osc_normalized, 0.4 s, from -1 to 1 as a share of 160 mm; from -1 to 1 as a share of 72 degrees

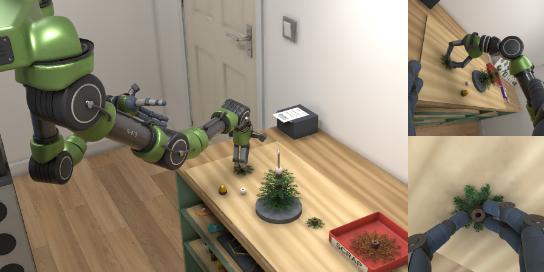R 666 143 36, 0 0 -100, -70 -72 0, 19, tips 0 -19 145, 12 17 147, -12 17 147. L 448 289 222, 81 -54 -22, -19 -60 77, 126, tips 0 75 145, 12 -74 147, -12 -74 147. Base. Camera -57 -1266 1005, 34 81 -48, 91 -41 -6

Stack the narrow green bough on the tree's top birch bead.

[0.000, 0.000, -0.009, -0.004, -0.001, -0.005, 0.93, 0.000, 0.022, 0.000, 0.000, -0.044, 0.000, 0.000, -0.045, 0.000, 0.000, 0.000, 0.000, 0.000, 0.000, 0.000, -1.00, 0.000, 0.000, 0.000, 0.000, 0.000, 0.000, 0.000, 0.000, 0.000, 0.000, 0.000, 0.000]
